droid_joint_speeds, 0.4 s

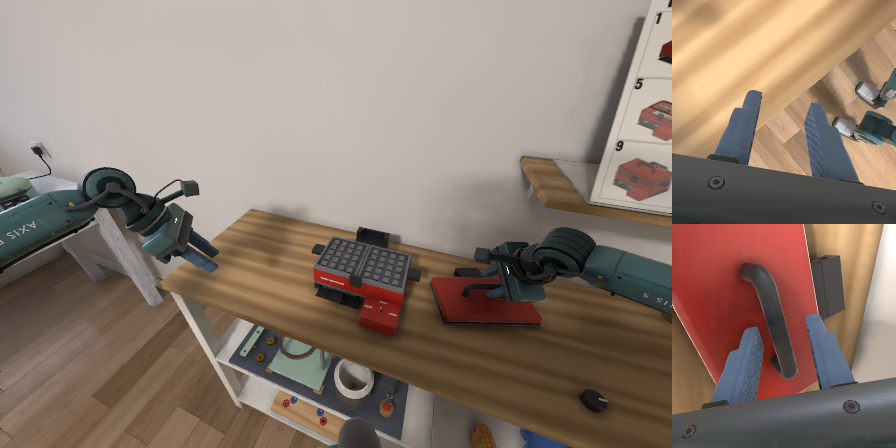R joints 72 64 -85 103 -119 59 -46, 534 -319 75, 47 3 -88, 88 4 47, 35. L joints 62 68 -58 99 -80 75 -41, 485 296 156, 19 -45 -87, -92 -39 0, 36. Torso joints 439. Base. Head 4 36. Camera 117 6 523, 81 6 -58, 7 -100 0

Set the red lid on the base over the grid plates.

[-0.03, -0.02, -0.01, -0.04, -0.02, -0.04, 0.01, 0.68, 0.00, 0.00, 0.00, 0.00, 0.00, 0.00, 0.00, 0.68, 0.000, 0.000, 0.000, 0.000, 0.00, 0.00]
